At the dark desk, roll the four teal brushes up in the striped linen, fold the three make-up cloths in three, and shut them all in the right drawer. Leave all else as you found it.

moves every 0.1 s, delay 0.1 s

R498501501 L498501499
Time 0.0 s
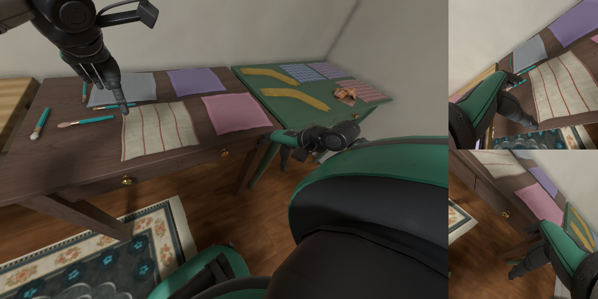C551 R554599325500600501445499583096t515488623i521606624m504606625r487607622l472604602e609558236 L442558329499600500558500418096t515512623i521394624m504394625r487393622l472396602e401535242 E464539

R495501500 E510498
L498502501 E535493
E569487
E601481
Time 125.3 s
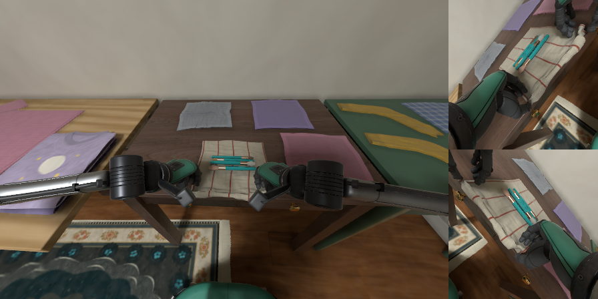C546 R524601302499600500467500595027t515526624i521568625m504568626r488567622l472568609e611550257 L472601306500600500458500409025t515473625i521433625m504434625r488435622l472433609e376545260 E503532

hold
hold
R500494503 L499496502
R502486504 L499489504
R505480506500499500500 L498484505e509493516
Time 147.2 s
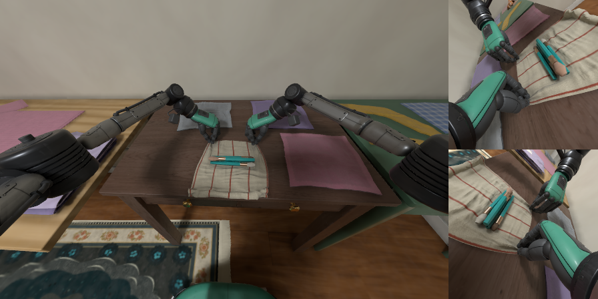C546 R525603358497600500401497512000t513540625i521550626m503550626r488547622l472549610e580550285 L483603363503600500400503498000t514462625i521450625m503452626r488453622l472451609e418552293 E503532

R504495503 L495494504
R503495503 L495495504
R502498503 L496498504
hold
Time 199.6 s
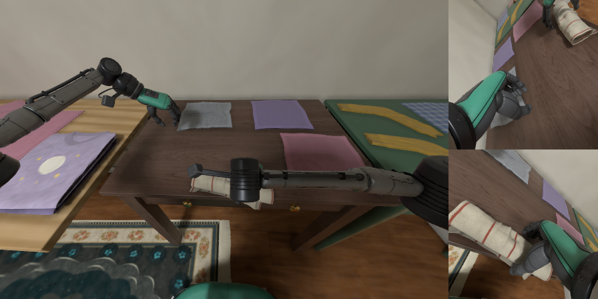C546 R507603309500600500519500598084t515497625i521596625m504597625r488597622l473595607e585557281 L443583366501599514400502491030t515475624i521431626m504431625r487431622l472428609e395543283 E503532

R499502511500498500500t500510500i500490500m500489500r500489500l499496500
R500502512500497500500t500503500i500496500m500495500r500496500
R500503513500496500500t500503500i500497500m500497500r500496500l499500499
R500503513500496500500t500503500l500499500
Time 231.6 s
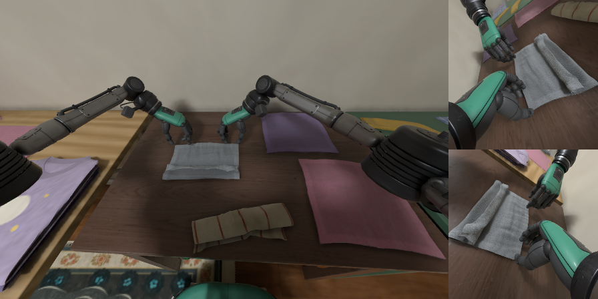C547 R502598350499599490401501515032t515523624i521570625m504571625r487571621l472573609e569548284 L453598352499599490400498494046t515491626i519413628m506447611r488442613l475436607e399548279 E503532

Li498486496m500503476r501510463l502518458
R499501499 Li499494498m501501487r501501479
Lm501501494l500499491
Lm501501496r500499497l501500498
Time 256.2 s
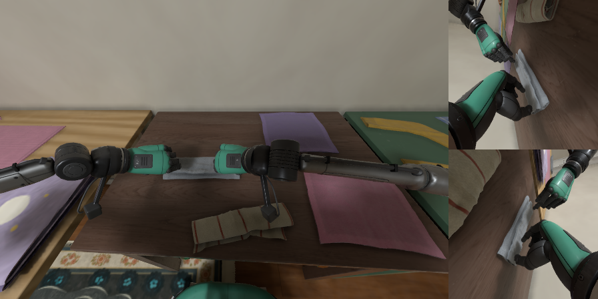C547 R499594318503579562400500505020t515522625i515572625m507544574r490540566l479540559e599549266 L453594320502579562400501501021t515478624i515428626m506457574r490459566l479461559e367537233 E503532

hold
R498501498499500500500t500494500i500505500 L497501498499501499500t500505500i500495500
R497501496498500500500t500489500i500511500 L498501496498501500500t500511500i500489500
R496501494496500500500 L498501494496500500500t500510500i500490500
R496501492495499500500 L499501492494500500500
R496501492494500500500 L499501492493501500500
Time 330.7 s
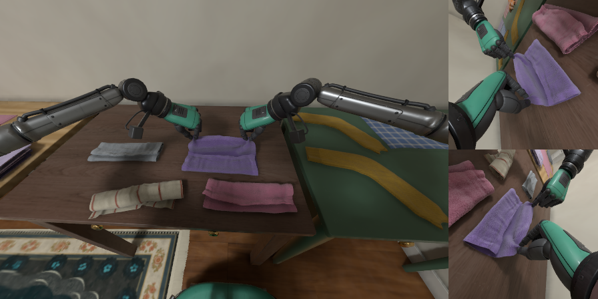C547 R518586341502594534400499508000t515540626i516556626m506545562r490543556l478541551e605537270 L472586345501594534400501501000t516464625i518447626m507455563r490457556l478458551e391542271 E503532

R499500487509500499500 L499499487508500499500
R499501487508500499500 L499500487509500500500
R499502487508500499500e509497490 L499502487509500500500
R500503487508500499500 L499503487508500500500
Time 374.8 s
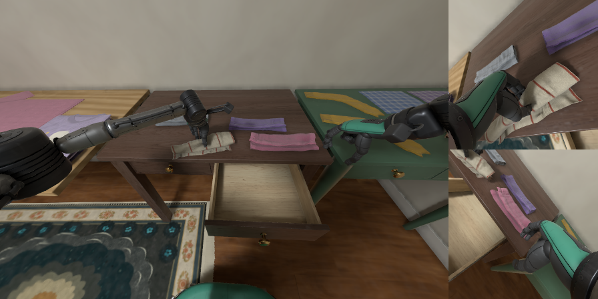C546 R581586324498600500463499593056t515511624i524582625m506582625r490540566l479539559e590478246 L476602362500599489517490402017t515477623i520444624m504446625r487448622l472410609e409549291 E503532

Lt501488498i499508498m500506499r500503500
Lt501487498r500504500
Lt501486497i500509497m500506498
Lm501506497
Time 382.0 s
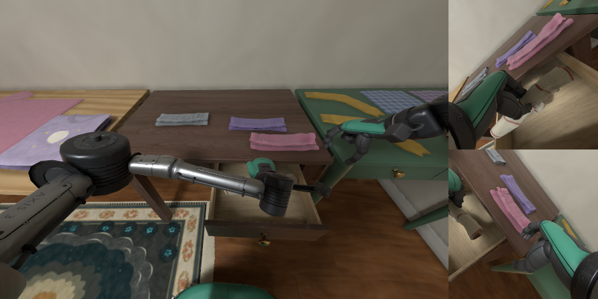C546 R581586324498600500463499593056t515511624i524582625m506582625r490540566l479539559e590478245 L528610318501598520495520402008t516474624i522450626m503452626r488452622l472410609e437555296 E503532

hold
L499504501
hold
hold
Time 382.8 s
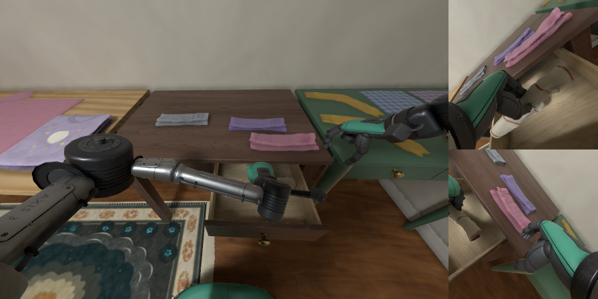C546 R581586324498600500463499593056t515511624i524582625m506582625r490540566l479539559e590478245 L527613318501598520495520402008t516474624i522450626m503452626r488452622l472410609e438556295 E503532

hold
L499501501
hold
hold
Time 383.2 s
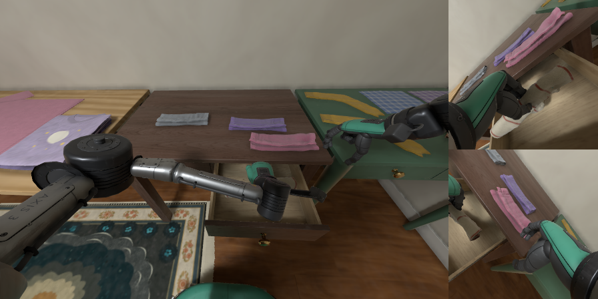C546 R581586324498600500463499593056t515511624i524582625m506582625r490540566l479539559e590478245 L527613318501598520495520402008t516474624i522450626m503452626r488452622l472410609e437556295 E503532

hold
hold
hold
L499505501
L500508501500501500500
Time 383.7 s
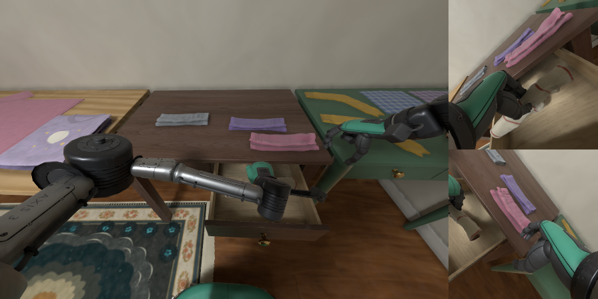C546 R581586324498600500463499593056t515511624i524582625m506582625r490540566l479539559e590478245 L527613318501598521495521402008t516474624i522450626m503452626r488452622l472410609e437556295 E503532

L500512501501502500500
L501514502501503500500
L501516502501503500500
L501517502501503500500
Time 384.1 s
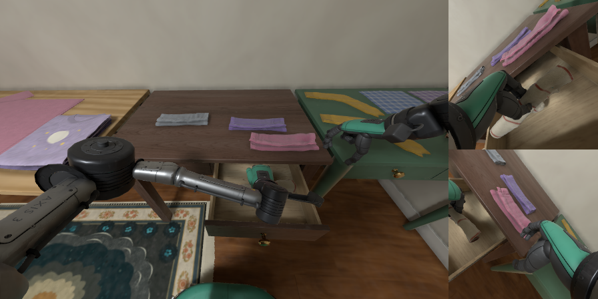C546 R581586324498600500463499593056t515511624i524582625m506582625r490540566l479539559e590478245 L528617318501598522492522403008t516474624i522450626m503452626r488452622l472410609e438557295 E503532

L501517502501503501500
L502516502501503501500e521503499
L502516505503502500500e521503498
L501515508504501500500e520504498
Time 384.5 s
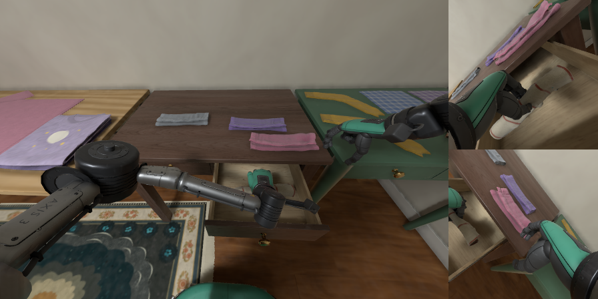C546 R581586324498600500463499593056t515511624i524582625m506582625r490540566l479539559e590478245 L529623318501597523488523403008t516474624i522450626m503452626r488452622l472410609e439559294 E503532

L500514510505501500500
L500514511504501500500
L500512513504501499500
L500511513503500499500
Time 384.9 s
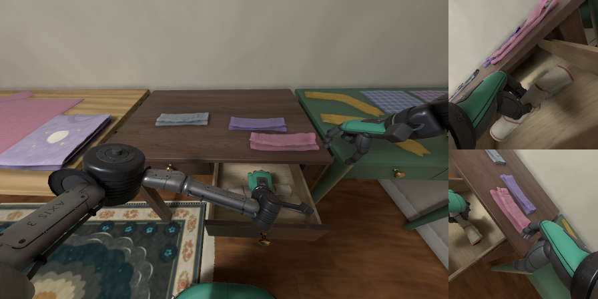C546 R581585324498600500463499593056t515511624i524582625m506582625r490540566l479539559e590478245 L530628323501596529487529405008t516474624i522450626m503452626r488452622l472410609e441561294 E503532

L499509513503500500500
L499508512503500500500
L499506510
L499505507m501506497
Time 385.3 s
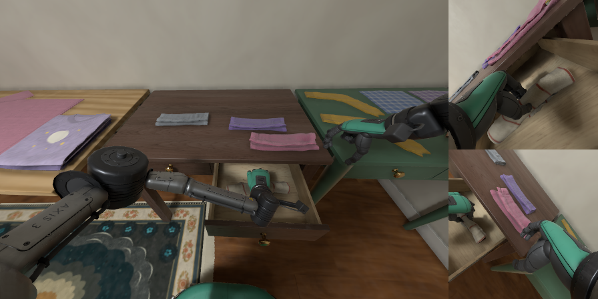C546 R581585324498600500463499593056t515511624i524582625m506582625r490540566l479539559e590478245 L530631328502594534486533407009t516474624i522450626m503452626r488452622l472410609e442562293 E503532

L499504504
hold
Lt499490498i498507498m501505498
Lt499491499
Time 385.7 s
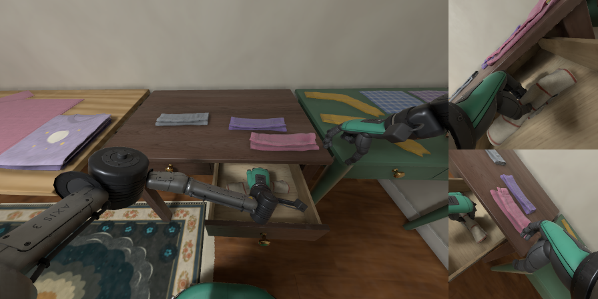C546 R581586324498600500463499593056t515511624i524582625m506582625r490540566l479539559e590478245 L530631329502594534487534407009t516474624i522449626m503451626r488452622l472410609e442563293 E503532

Lt499491498
L499503501t500488497
Lt500486497i500507498
Lt500485497i500507497m501505497
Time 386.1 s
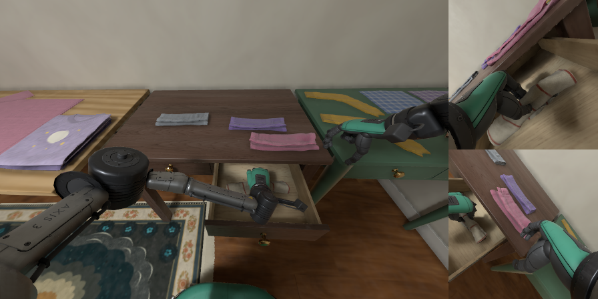C546 R581586324498600500463499593056t515511624i524582625m506582625r490540566l479539559e590478245 L530631329502594534487534407010t516476625i520451625m504452627r488452622l472410609e442563293 E503532

Lt500484496i500508497
Lt500488498i499507498m501504498
Lt500490498i499506498
Lm500504498
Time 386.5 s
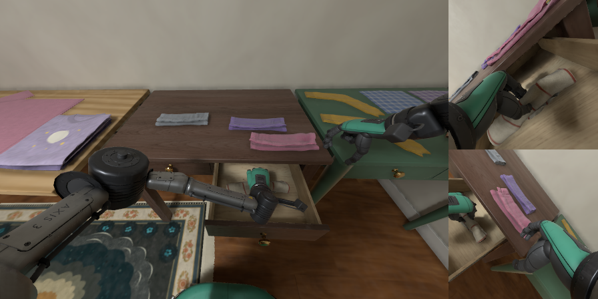C546 R581586324498600500463499593056t515511624i524582625m506582625r490540566l479539559e590478245 L530631329502594534487534407010t516475625i521450626m504451627r488452622l472410609e442563293 E503532

L499502500t500494498i500498500m499496499r499493501l500502501
L499501500t499502499i500484502m499485500r498484501l500505501
L499500500t499508500i500476501m500475500r500474500l501511501
L499499500t499510501i500474499m501481500r500480500l501508500
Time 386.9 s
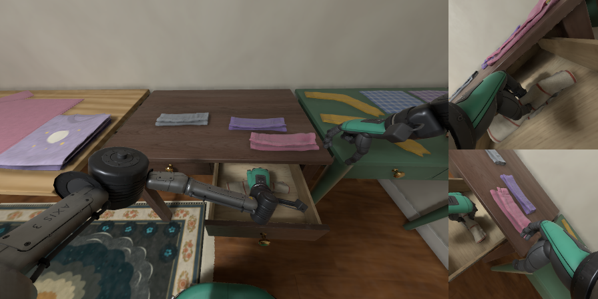C546 R581586324498600500463499593056t515511624i524582625m506582625r490540566l479539559e590478245 L530631328502594534487533407017t515475624i521444627m503442626r486442623l472414610e442563293 E503532

L499499500499500500500t500507500m501486499r500486499l500503499
L499499499i500492498m500493499r501493499l500500499
L499499499i500498500
hold
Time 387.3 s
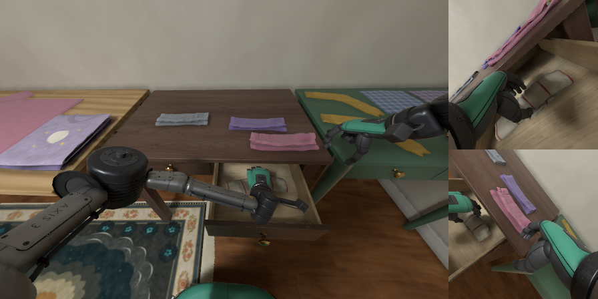C546 R581585324498600500463499593056t515511624i524582625m506582625r490540566l479539559e590478245 L530630328502594533487533406046t515484624i521422625m504424625r487423622l472420609e442562293 E503532

L498500501e515497500
hold
L499501501
hold
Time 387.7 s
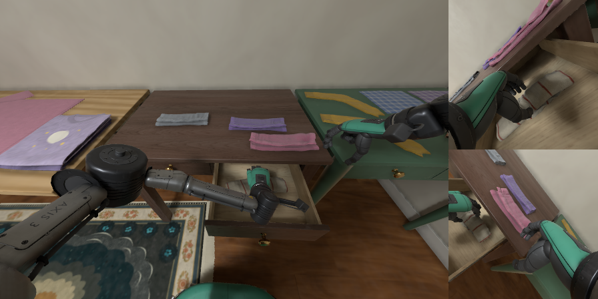C546 R581586324498600500463499593056t515511624i524582625m506582625r490540566l479539559e590478245 L530630327502594533486533406046t515484624i521422626m504423625r488422622l472420609e442561293 E503532

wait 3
L499495499498500500500
L499487497497500500500
L498478496496500500500
L496473494496500500500e507486505
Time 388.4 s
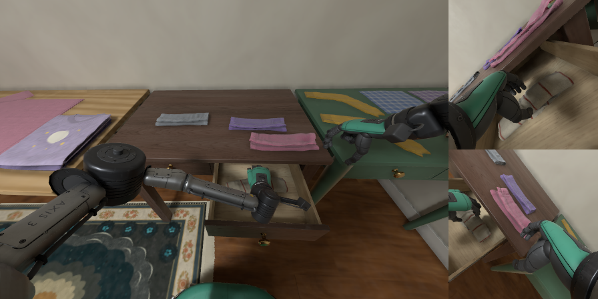C546 R581586324498600500463499593056t515511624i524582625m506582625r490540566l479539559e590478245 L530627327502595531487531406046t515484624i521422626m504423625r488422622l472420609e441560294 E503532

L495467492495501501500e505481506
L493463491494503501500e503480506
L491463491494503501500e500481505
L488465492494503501500e500482504
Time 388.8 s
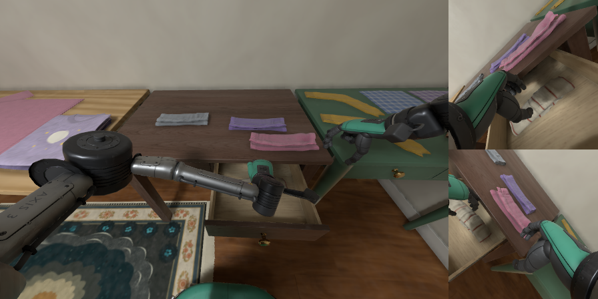C546 R581586324498600500463499593056t515511624i524582625m506582625r490540566l479539559e590478245 L528614323502597525485525404046t515484624i521422626m504423625r488422622l472420609e436553296 E503532

L486469495494504501500e498483503
L483474498493505501500e496485502
L480478501493505501500e493485502
L477480503493505501500
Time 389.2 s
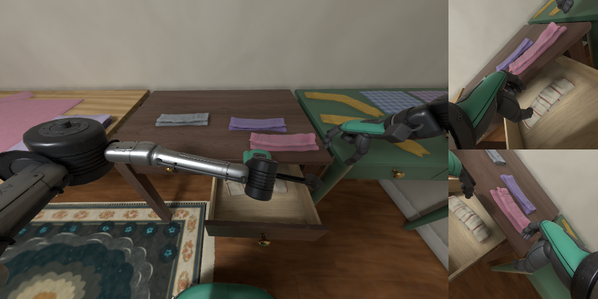C546 R581586324498600500463499593056t515511624i524582625m506582625r490540566l479539559e590478246 L524600320502599516479516404046t515484624i521422626m504423625r488422622l472420609e428547297 E503532

L473480504493506501500
L469482504493507501500
L465483505493506501500
L461486506493506501500e478486492
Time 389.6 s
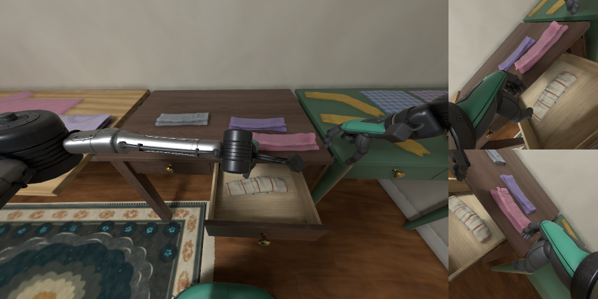C546 R581586324498600500463499593056t515511624i524582625m506582625r490540566l479539559e590478245 L513591320501600507471507404046t515484624i521422626m504423625r488422622l472420609e415542294 E503532

L458488509493506501500e476486490
L456490510494506501500e475488487
L457493511494506500500e478491487
L461496510494505500500
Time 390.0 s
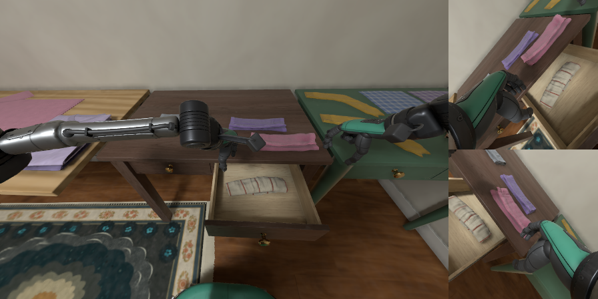C546 R581586324498600500463499593056t515511624i524582625m506582625r490540566l479539559e590478246 L497586322500600498464498407046t515484624i521422626m504423625r488422622l472420609e399539286 E503532

L469500509495504501500
L478500507497503501500
L487502505
hold
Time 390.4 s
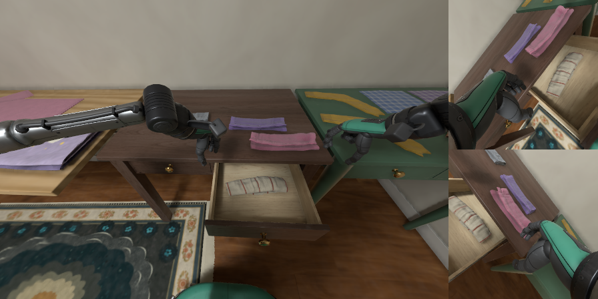C546 R581585324498600500463499593056t515511624i524582625m506582625r490540566l479539559e590478245 L485584324500600492458493409046t515484624i521422626m504423625r488422622l472420609e389537279 E503532

hold
hold
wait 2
Lt500503501i500496501m500504498r500501499
Lt500512502i498487501m501520487r500514494l501506500
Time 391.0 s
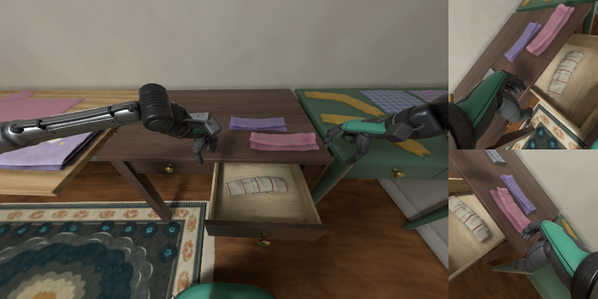C546 R581585324498600500463499593056t515511624i524582625m506582625r490540566l479539559e590478245 L483584325499600492458492410046t515484624i521422626m504423625r488422622l472420609e388538278 E503532

Lt500521500i496478499m501528472r501533475l504525492
Lt500523498i495478497m502527458r502535457l507540471
Lt500517497i496485497m501514464r501521454l504532457
Lr501506470l502515461
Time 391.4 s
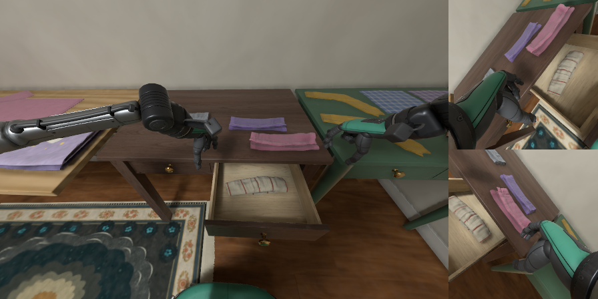C546 R581585324498600500463499593056t515511624i524582625m506582625r490540566l479539559e590478245 L483584325499600492458492410062t515503625i518401626m505452596r489454597l476447600e388538278 E503532

Lm501501492r501501491l500502482
Lm500500497r501500498l501500495
Lr500500498l501500498
Lr500499497l500499496
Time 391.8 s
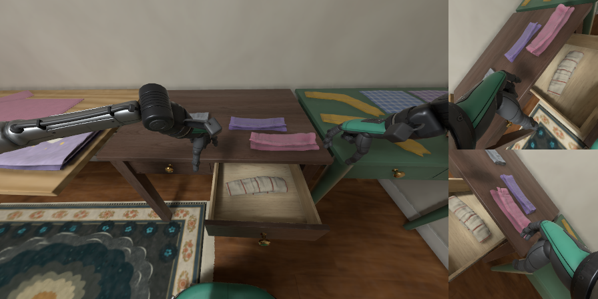C546 R581585324498600500463499593056t515511624i524582625m506582625r490540566l479539559e590478245 L483584325499600492458492410072t515512623i515394624m506456575r490461569l479462563e388538278 E503532

Rt500496501i499505501m499493498 Ll500500498
Rt500489501i496513501m499475486 Ll500500499
Rt500482500i494517500m499464466
Rt500481498i494517498m500472459
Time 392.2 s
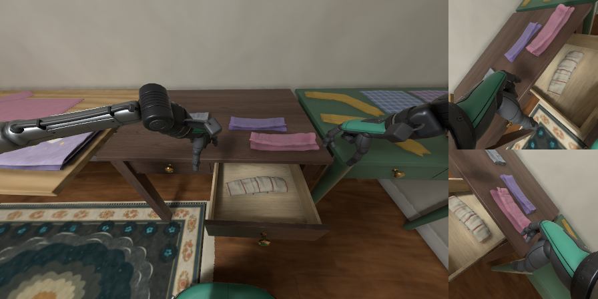C546 R581585324498600500463499593060t515504626i521592627m505565617r490540566l479539559e590478245 L483584325499600492458492410072t515512623i515394624m506456574r490460566l479461560e388538278 E503532

Ri495510497m501486466
hold
Rm501499492
hold
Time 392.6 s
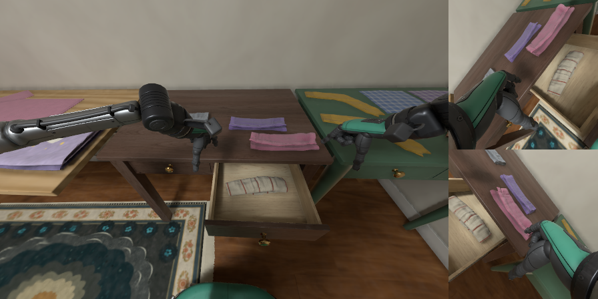C546 R581585324498600500463499593069t515488623i516602625m506543576r490540566l479539559e590478245 L483584325499600492458492410072t515512623i515394624m506456574r490460566l479461560e388538278 E503532

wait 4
R502497503
R505495505501501497500
R510491507504503498500
R515487509506505499500
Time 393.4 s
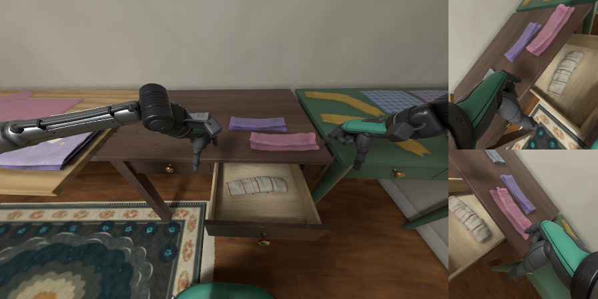C546 R582585324498600501464498593069t515488623i515601625m506543574r490540566l479539559e590478245 L483584325499600492458492410072t515512623i515394624m506456574r490460566l479461560e388538278 E503532

R520485511509507502500
R524484511510510505500
R529483511512512505500
R533482511513513506500
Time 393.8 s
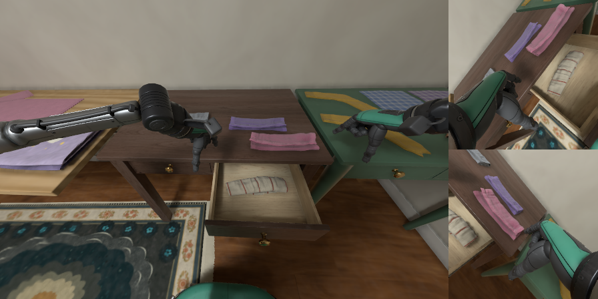C546 R590579328497599512473487595069t515488623i515601625m506543574r490540566l479539559e595480238 L483584325500600492458492410072t515512623i515394624m506456574r490460566l479461560e389538278 E503532

R535484510513514507500
R535487509513516508500
R532493509512516509500
R527499509511516511500
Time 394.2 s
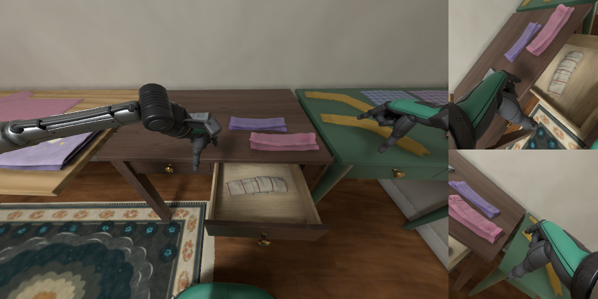C546 R603572333492595531494469595069t515488623i515601625m506543574r490540566l479539559e607489226 L483584325500600492458492410072t515512623i515394624m506456574r490460566l479461560e388538278 E503532

R520506511508514513500e530555470
R510512514506512514500
R497518519504509516500e523566486
R482524525502506516500e516563499
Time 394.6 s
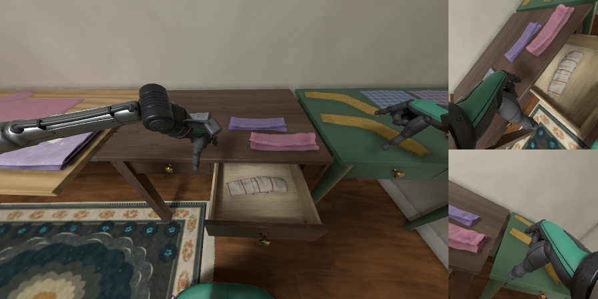C546 R611572336484588544519459589069t515488623i515601625m506543574r490540566l479539559e618508218 L484584325500600492458492410072t515512623i515394624m506456574r490460566l479461560e388538278 E503532

R468524530499502514500e509554511
R457523534497498513500e503544521
R449521536495495510500e498537529
R446523535492493507500e494531534
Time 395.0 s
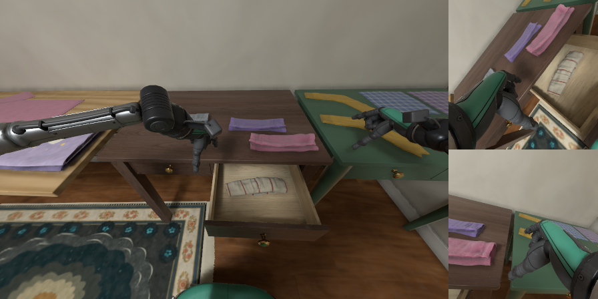C546 R600580347468583545530464588069t515488623i515601625m506543574r490540566l479539559e623536225 L483584325500600492458492410072t515512623i515394624m506456574r490460566l479461560e388538278 E503532

R443519536490492503500e490524538
R442517534488490500500e486517541
R441514530487488497500e483511542
R440509526487487495500e481504541
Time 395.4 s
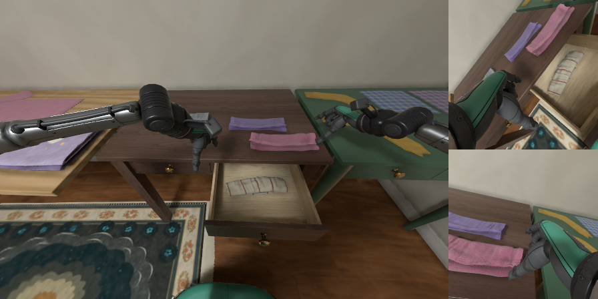C546 R578588360459587529522478595069t515488623i515601625m506543574r490540566l479539559e617550245 L483584325499600492458492410072t515512623i515394624m506456574r490460566l479461560e388538278 E503532

R440505522487486492500e479498539
R441500518488485490500e478493536
R444495513489485490500e478489532
R448492508490485489500e479487526
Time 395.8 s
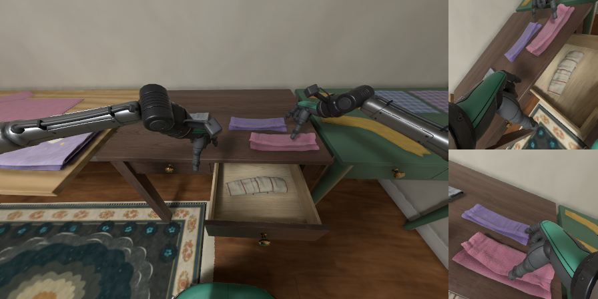C546 R555589367465594505500495600069t515488623i515601625m506543574r490540566l479539559e605550266 L483584325499600492458492410072t515512623i515394624m506456574r490460566l479461560e388538278 E503532

R452488505492485489500e481484521
R457487503493486489500e483483517
R464487501494488489500e487484513
R470488500495490490500e491485508
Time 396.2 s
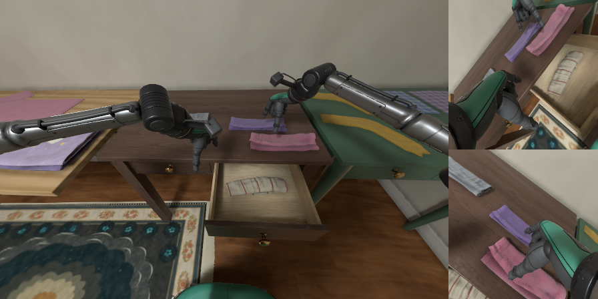C546 R536585368481597488480508598069t515488623i515601625m506543574r490540566l479539559e591544280 L484584325499600492458492410072t515512623i515394624m506456574r490460566l479461560e389538278 E503532

R475489500496491492500e495487504
R480490500497493493500e500488501
R486493500497495495500
R491497501498497497500
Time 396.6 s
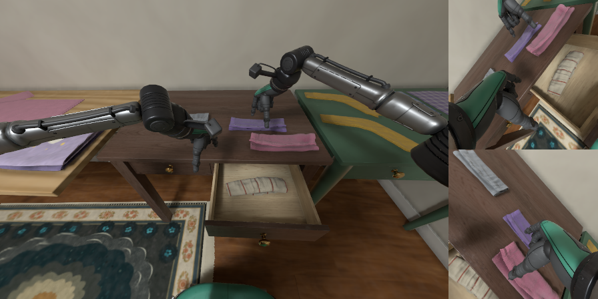C546 R527580366495598481469517594069t515488623i515601625m506543574r490540566l479539559e581539287 L484584325499600492458492410072t515512623i515394624m506456574r490460566l479461560e389538278 E503532

R495499503
R498501503500500499500
hold
hold
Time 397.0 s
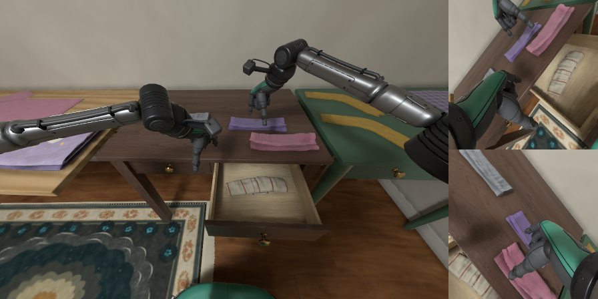C546 R525578365499598479467519592069t515488623i515601625m506543574r490540566l479539559e578537288 L483584325499600492458492410072t515512623i515394624m506456574r490460566l479461560e388538278 E503532

hold
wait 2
R498502503
R497504503
hold
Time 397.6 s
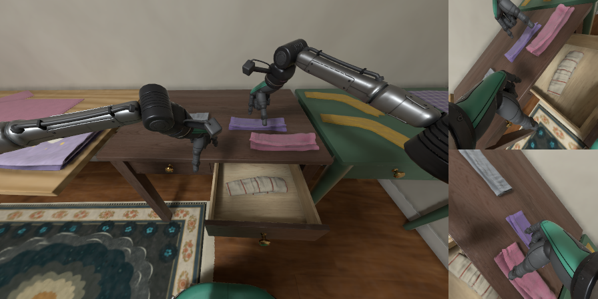C546 R524579365499598479467519593069t515488623i515601625m506543574r490540566l479539559e578537288 L483584325499600492458492410072t515512623i515394624m506456574r490460566l479461560e388538278 E503532

hold
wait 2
B501501500
B504507500
R499502503 B510518500
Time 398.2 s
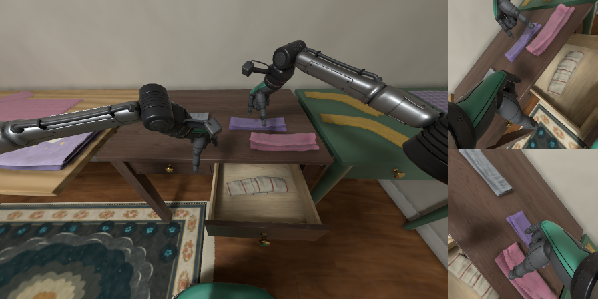C546 R524579365499598480467519593069t515488623i515601625m506543574r490540566l479539559e578537288 L483584325499600492458492410072t515512623i515394624m506456574r490460566l479461560e388538278 E503532

B517531500
B523542499
B527550499
B531556499
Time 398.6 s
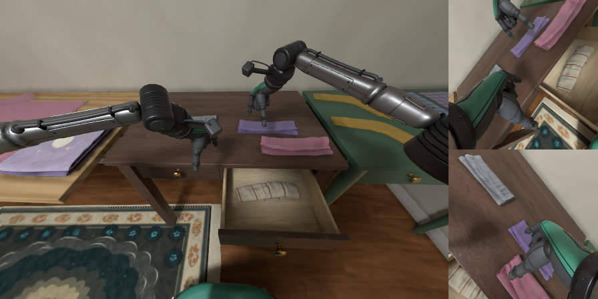C546 R524579365499598480467519593069t515488623i515601625m506543574r490540566l479539559e580537286 L483584325499600492458492410072t515512623i515394624m506456574r490460566l479461560e391538277 E503532

B533559500
B533560499
B531558499
B531556496
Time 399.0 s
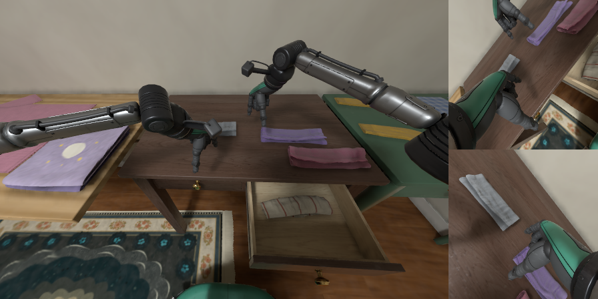C547 R524580363499598479467520592069t515488623i515601625m506543574r490540566l479539559e581537281 L483585322500600491458491410072t515512623i515394624m506456574r490460566l479461560e391537271 E503532

B526548499
R497486483 B519538501
B513526501
B508514500
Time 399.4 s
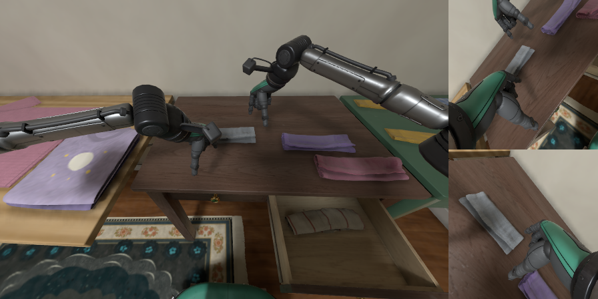C547 R524578360499598480467519593069t515488623i515601625m506543574r490540566l479539559e584536279 L484583319500600492458493410072t515512623i515394624m506456574r490460566l479461560e389537270 E503532

hold
hold
hold
hold
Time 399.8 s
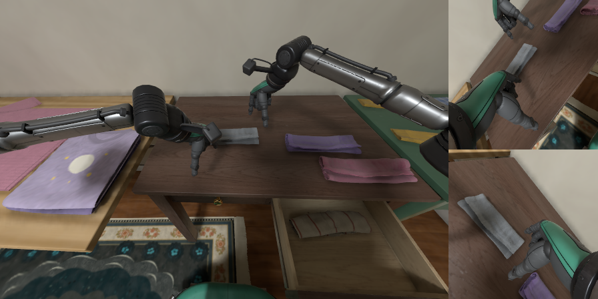C547 R524579359499598479467519593069t515488623i515601625m506543574r490540566l479539559e582536279 L483583318499600491458492410072t515512623i515394624m506456574r490460566l479461560e386536270 E503532

hold
hold
hold
hold
